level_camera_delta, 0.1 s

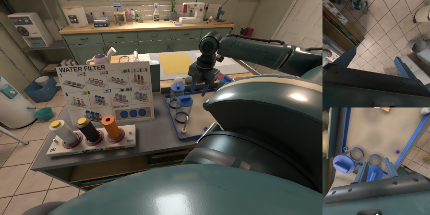R 173 348 448, 3 100 5, 73 1 -69, 46. L -509 197 -164, 0 100 0, -71 0 -71, 110. Base. Head -45 46. Camera 1403, 0 72 70, 100 0 0

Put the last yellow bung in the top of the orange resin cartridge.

R549509518503488498500 L500500500 E500500
